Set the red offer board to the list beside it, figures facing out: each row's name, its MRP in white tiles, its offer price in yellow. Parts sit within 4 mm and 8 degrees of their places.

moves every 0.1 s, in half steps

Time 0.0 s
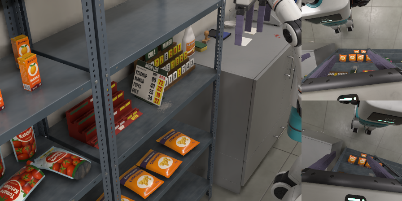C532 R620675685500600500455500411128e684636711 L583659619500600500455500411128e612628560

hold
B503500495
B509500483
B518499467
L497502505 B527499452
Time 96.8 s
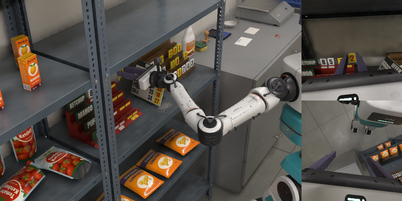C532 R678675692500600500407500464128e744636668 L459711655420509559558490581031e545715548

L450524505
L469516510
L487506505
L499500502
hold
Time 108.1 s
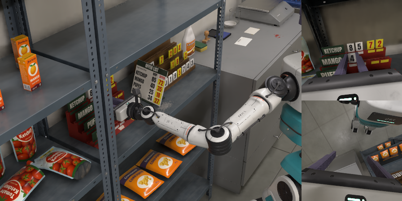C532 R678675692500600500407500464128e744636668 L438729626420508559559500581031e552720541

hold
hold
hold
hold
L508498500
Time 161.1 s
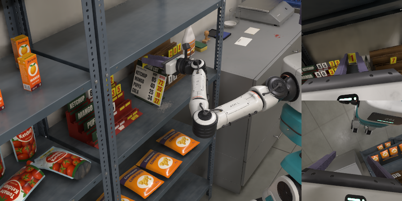C532 R678675692500600500407500464128e744636668 L487702664419509558559507581031e540711554

L444546419499500502500e557560430
L448560424e557548440
L451566430499498502500e555538447
L454572431e551534458
L457572435498500500500e549530465
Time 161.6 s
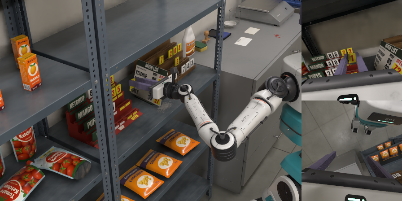C532 R678675692500600500407500464128e744636668 L473720644419508557558509581031e556725538

L459564444498500500500e537526476
L461554460498500500500e522520490
L463540485e501514506
L468528502e489510515
L481514507
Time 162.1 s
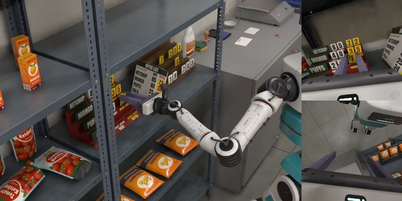C532 R678675692500600500407500464128e744636668 L463732638419509558558510581031e560730536

hold
hold
L493502504498500500500
L485504508
L486506510
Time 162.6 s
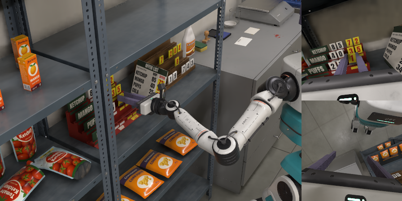C532 R678675692500600500407500464128e744636668 L461733639419509557558511581031e558730538

L491508506
L497510503
L500514502
L500510502
L503504503502500500500
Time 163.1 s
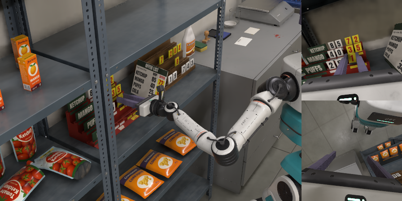C532 R678675692500600500407500464128e744636668 L460735640419509557558511581031e558731539

L500504498511500493500
L497508495518500489500
L497508495512500491500
L497508497
hold
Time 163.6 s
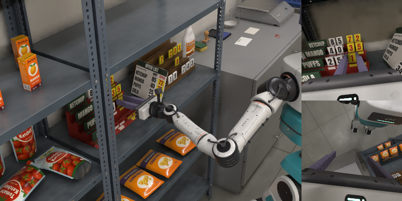C532 R678675692500600500407500464128e744636668 L460737639419509558559500581031e559733540

hold
hold
L500500498500500500510
L500500498500500500509
hold
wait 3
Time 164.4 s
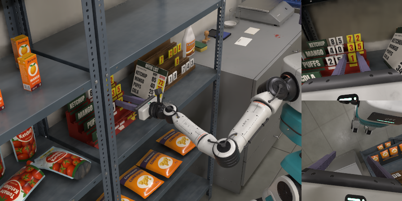C532 R678675692500600500407500464128e744636668 L459737639419509558559500581040e559733539

L508498498
L521492495
L535478499e515504488
L544460512e508496490
L551442524e494480493
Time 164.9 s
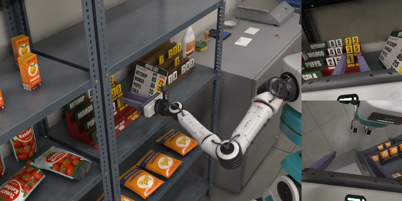C532 R678675692500600500407500464128e744636668 L466732639419509558559500581040e561733537

L557432531
L563428536
L568430541e475478515
L569438551e464482528
L569448559e451474543
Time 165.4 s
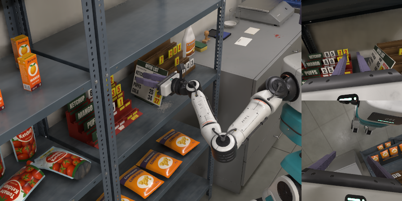C532 R678675692500600500407500464128e744636668 L484714650419509558559500581040e555726539

L567464568e443464552
L565476576e434438564
L564486581e431408577
L563498585500500500500
L561506588
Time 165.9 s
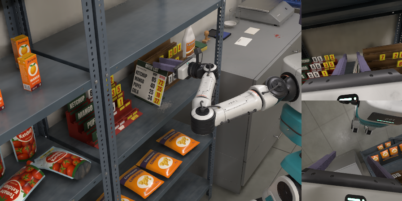C532 R678675692500600500407500464128e743636668 L503708671419509558559500581040e537707559

L557510587
L556518589e476434632
L552528590e488454633
L549538587e499472626
L544546584e510482619
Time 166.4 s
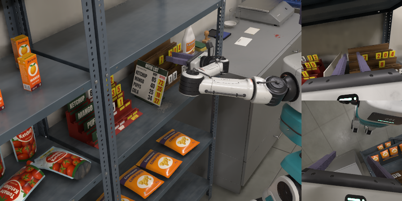C532 R678675692500600500407500464128e744636668 L517714695419508558558500581040e532691595

L540550583e518494613
L538554583e525508607
L537556581e532514601
L537558581
L534552576
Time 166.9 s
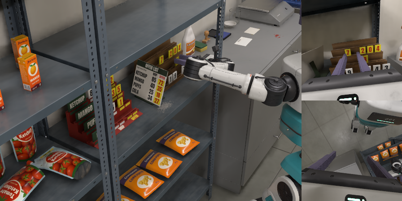C532 R678675692500600500407500464128e743636668 L528729718419508558558500581040e540694625

L529546567
L514534556
L494520543
L481510532
L479502522
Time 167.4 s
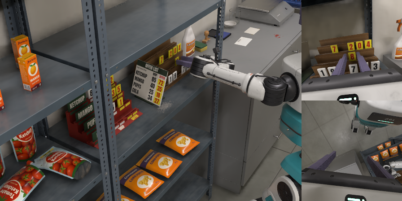C532 R678675692500600500407500464128e743636668 L530737732419508558558500581040e547699637

L483500513
hold
hold
hold
L500498500500500500480
hold
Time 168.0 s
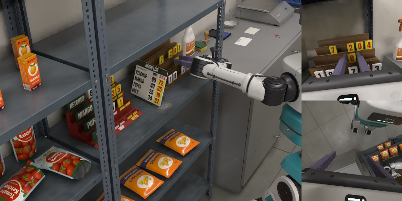C532 R678675692500600500407500464128e743636668 L528737734419509558558500581040e547699637

hold
hold
hold
hold
L500490500
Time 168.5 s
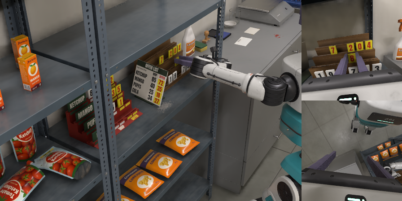C532 R678675692500600500407500464128e743636668 L528737734419509558558500581031e547699637

L500472500
L505462497
L514466488e499476496
L517474479
L511476468502500500500
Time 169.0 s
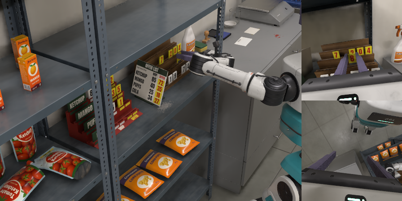C532 R678675692500600500407500464128e743636668 L531729731419509559559500581031e546694635

L494472458
L472466445
L457460435501500498500
L451454428
L448452424502498500500
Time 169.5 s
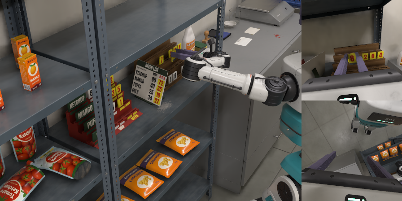C532 R678675692500600500407500464128e744636668 L521718713420509559559498581031e537690616

L448452424504498499500
L448452424
L448452424502500500500
L447456423502500500500
L445460421504500499500
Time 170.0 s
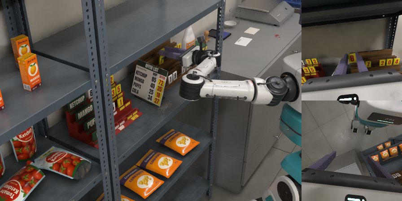C532 R678675692500600500407500464128e744636668 L506705692420509559559495581031e532693586

L444466419
L444476417501498498500
L442488418503498497500
L442498416e538562406
L444516417502500500500
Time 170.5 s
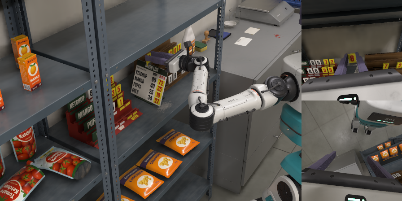C532 R678675692500600500407500464128e744636668 L490701669420509559558492581031e538707558

L447534423504500499500
L448550426
L454564433502500500500e552544444
L458572439e550542452
L461576444501500498500e546538462
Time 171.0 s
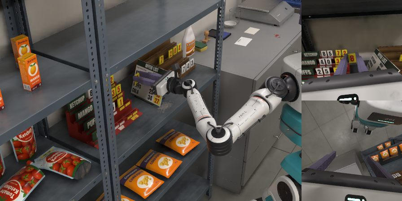C532 R678675692500600500407500464128e744636668 L477717650420508559558490581031e552720540

L463574452e539532474
L466564463
L468550481
L468534498
L475518506
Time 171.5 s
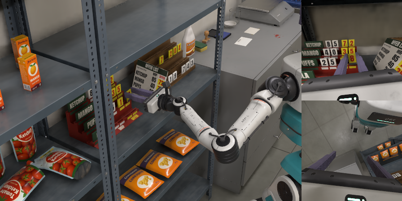C532 R678675692500600500407500464128e744636668 L468731644420509559558489581031e557727537

L489508505
hold
hold
L495502505502500500500
L488506509
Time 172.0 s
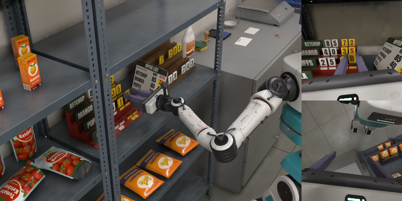C532 R678675692500600500407500464128e744636668 L467732645420509559558489581031e556727539

L488506509
L491506506
L495510503
L498514500
L499510496
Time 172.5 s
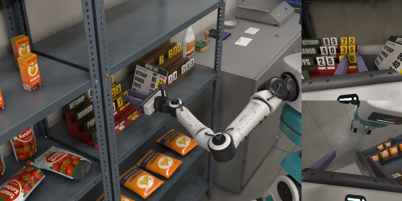C532 R678675692500600500407500464128e744636668 L465735647420508559558489581031e555728541

L497504495498500500500
L500504500489500507500e500502500
L505508505483500513500
L503510505488500509500
L503510503
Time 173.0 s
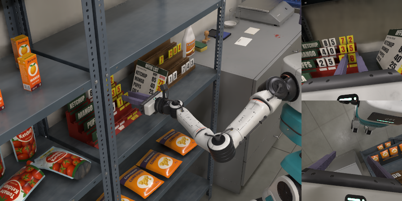C532 R678675692500600500407500464128e744636668 L465737647419508558558500581031e555729541

L502504501
hold
hold
L500500500500500500510
L500500500500500500509
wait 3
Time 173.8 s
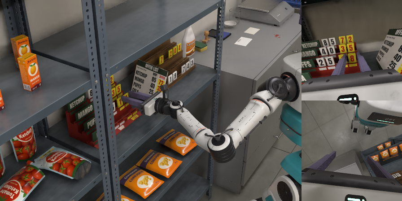C532 R678675692500600500407500464128e744636668 L465737647419508558558499581040e555729541

hold
L502500500
L514494497
L524486496
L529466509
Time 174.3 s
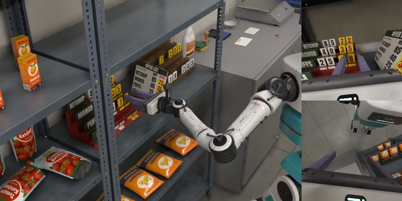C532 R678675692500600500407500464128e744636668 L469735647419508558558499581040e556728540

L531446525
L535428539e471464516
L540418545e466466527
L546418552e460464537
L552424557e457464544
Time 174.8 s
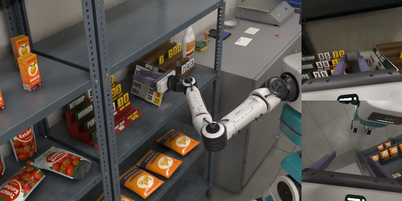C532 R678675692500600500407500464128e743636668 L480714659419508558558499581040e548719545

L558438566e453456557
L564452573500500500500e450444570
L569474577
L572492579
L572512579
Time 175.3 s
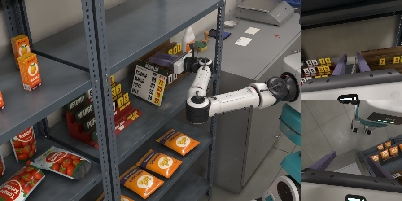C532 R678675692500600500407500464128e743636668 L499706679419508558558500581040e535703565

L570524579
L567536578
L566546574
L565552570
L563556569
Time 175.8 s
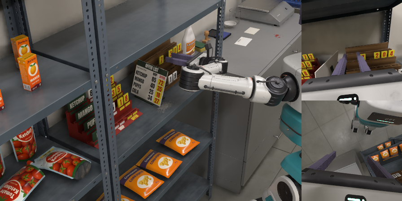C532 R678675692500600500407500464128e743636668 L518718700419508558558499581040e532690597

L561558569
L561558569
L563558569
L563558569e547522604
L563558569
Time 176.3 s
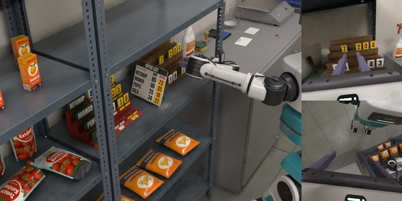C532 R678675692500600500407500464128e744636668 L535734719419508558558499581040e542694629

L560556567
L554552559
L544542551
L519528543
L494516534
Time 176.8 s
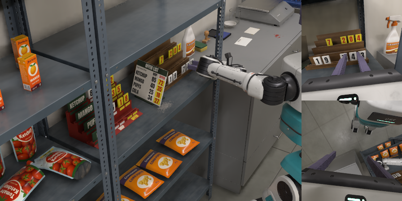C532 R678675692500600500407500464128e744636668 L545745734419508558558500582040e555704646

L482506525
L480500518
L488498509
hold
L498500500
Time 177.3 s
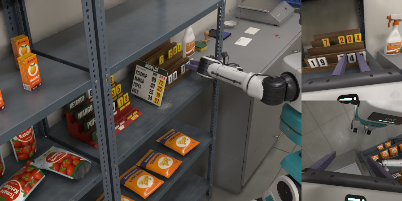C532 R678675692500600500407500464128e744636668 L542746737419509558558500581040e555704646

hold
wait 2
L498500500498500500480
hold
L498500500500500500500
hold
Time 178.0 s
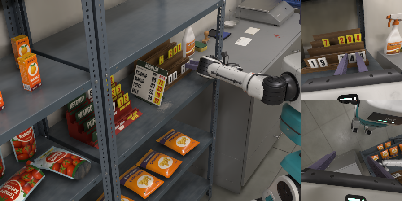C532 R678675692500600500407500464128e744636668 L542746737419509558559500581031e555704646

hold
hold
L500490500
L500470500
L505460495
L515468486e497476497
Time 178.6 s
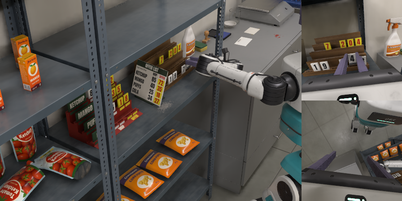C532 R678675692500600500407500464128e744636668 L543740736419509558559500581031e554701645

L518478475
L513488462
L498494443
L480498422499498502500
L470500406
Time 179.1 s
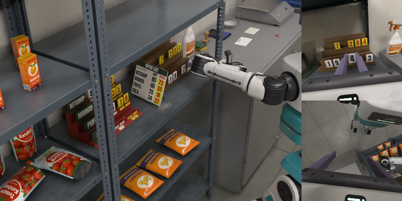C532 R678675692500600500407500464128e744635668 L543737720419509558559501581031e548698638

L466500399499500502500
L464500398e456486423
L464502398498498500500e458500414
L464502398e457532393
Re500500498 L464502398499498502500e463544377
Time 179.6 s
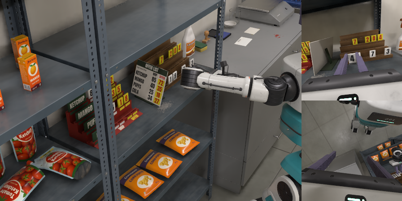C532 R678675692500600500407500464128e744636668 L533738692419510558559503581031e535699613

L462502398e473532369
L460500399499498502500e487526359
L457500402497500503500
L451500403
L445504407499500502500
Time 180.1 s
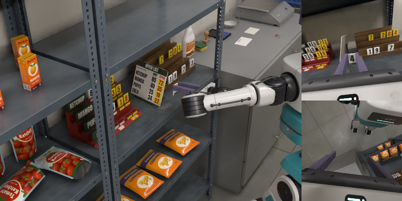C532 R678675692500600500407500464128e744636668 L522738667419509558559505581031e533704573

L439504412
L435500413499498502500e573494358
L431500416e582494374
L425502422498500500500
L418502430
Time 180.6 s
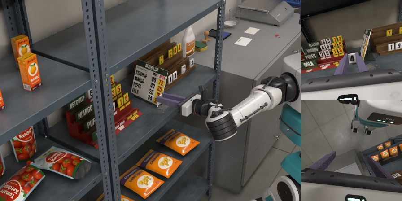C532 R678675692500600500407500464128e743636668 L501738642419509558558508581031e552702536

L415500435499500502500
L414500437499500502500e545496464
L412502438498500500500e536504472
L410500438498500500500e526510481
L416502445e514510488
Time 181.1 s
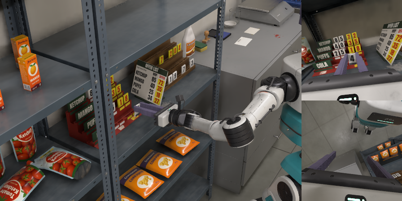C532 R678675692500600500407500464128e743636668 L476738625419508558558510581031e564701526

L425504457498498500500e505518497
L438508476498498500500e491520506
L452510498
L468510506
hold
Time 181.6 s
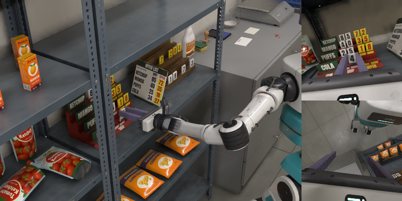C532 R678675692500600500407500464128e743636668 L463740621419509557558510581031e562705528

L498502500
hold
hold
L495502505
L488504509500502502500
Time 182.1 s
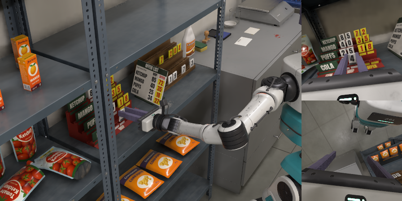C532 R678675692500600500407500464128e743636668 L462741622419509557558511581031e561705529

L488506509
L491508506
L497510503
L499512502
L501510504
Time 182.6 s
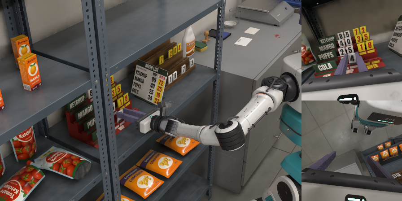C532 R678675692500600500407500464128e743636668 L460743623419508558558511580031e559708531

L503506503501500498500
L500506500508500492500
L497508495515500488500
L497510495514500490500
L500508498505500497500
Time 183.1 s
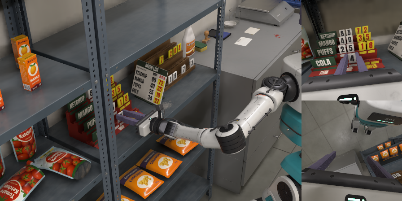C532 R678675692500600500407500464128e743636668 L460745623419508559559500581031e560711530

L500504498
hold
hold
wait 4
L500502498500500500510
L500502498500500500509
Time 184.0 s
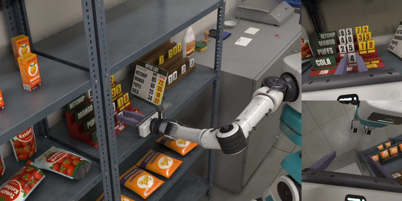C532 R678675692500600500407500464128e743636668 L460746622419508559559500581031e560711530

hold
hold
hold
hold
L506496500
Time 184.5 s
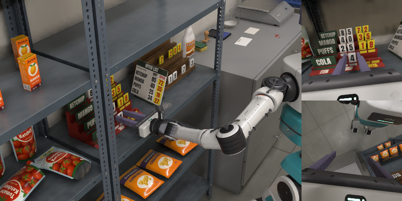C532 R678675692500600500407500464128e743636668 L460746622419508559559500581040e560711530

L518492498
L524484506
L525468527
L529454548
L532444562
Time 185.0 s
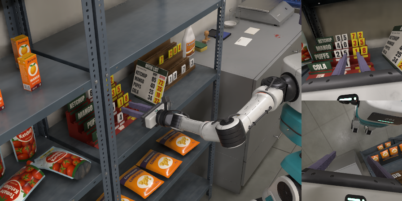C532 R678675692500600500407500464128e743636668 L467737629419509558559500581040e559704530

L536438569
L539434571
L539434573e472482530
L539434573e471494532
L539436573
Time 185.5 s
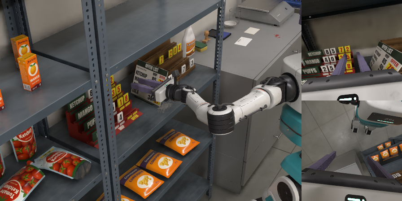C532 R678675692500600500407500464128e743636668 L478719649419509558559500581040e551697538

L541442574
L544450577
L546460583
L549472587
L551486588
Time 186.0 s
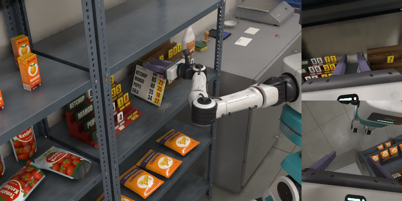C532 R678675692500600500407500464128e743636668 L491708672419509558559500581040e539699555

L554496590
L552506590
L550516591e474520610
L549522589e485516611
L547526589
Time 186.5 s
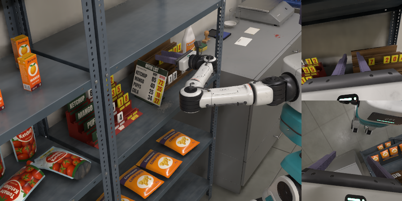C532 R678675692500600500407500464128e743636668 L505712697419508558559500581040e531705585

L545534588
L544538586
L544538586
L545538588
L545538588
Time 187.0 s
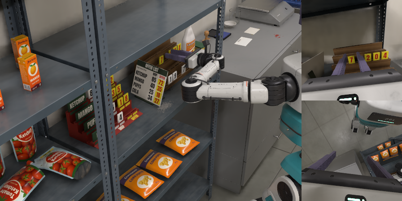C532 R678675692500600500407500464128e743636668 L518722721419508558558500581040e535712613

L541536580
L534532570
L519524557
L497514544
L483506531
